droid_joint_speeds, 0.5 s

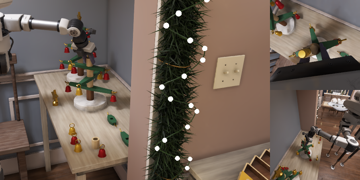R joints -66 99 88 118 109 77 -71, 772 73 248, 49 12 -87, 26 -97 1, 31. Torso joints 672. Base. Camera -274 -1118 800, 70 59 -41, 66 -75 4

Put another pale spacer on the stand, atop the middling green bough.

[0.00, 0.00, 0.00, 0.00, 0.00, 0.00, 0.00, 0.55, 0.000, 0.000, 0.000, 0.000]
